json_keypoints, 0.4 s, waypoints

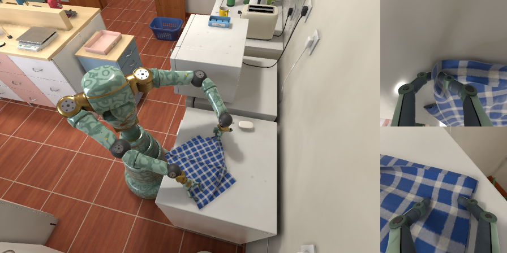R 571 153 860, 72 34 -60, 44 -90 2, 34, tips 0 -22 96, 0 22 96. L 365 398 859, -8 -16 -98, 89 -45 0, 0, tips 0 -3 93, 0 -12 95. Camera 770 20 1784, -49 26 -83, 51 86 -3
{"right": {"points": [485.0, 111.8, 932.6, 559.4, 177.2, 859.8, 583.2, 129.1, 860.6], "thumb": [0.0, -22.2, 96.4], "index": [0.0, 22.3, 96.5]}, "left": {"points": [374.2, 417.1, 976.8, 373.7, 393.6, 858.7, 355.9, 402.6, 858.7], "thumb": [0.0, -3.3, 93.4], "index": [0.0, -12.2, 95.0]}}

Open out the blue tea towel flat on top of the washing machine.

{"right": {"points": [485.1, 112.0, 930.1, 566.9, 162.3, 857.4, 575.8, 144.3, 857.8], "thumb": [0.0, 14.8, 73.9], "index": [0.0, -23.8, 59.8]}, "left": {"points": [374.2, 417.1, 975.6, 373.8, 393.5, 857.5, 355.9, 402.5, 857.4], "thumb": [0.0, -29.2, 62.8], "index": [0.0, 28.1, 47.5]}}
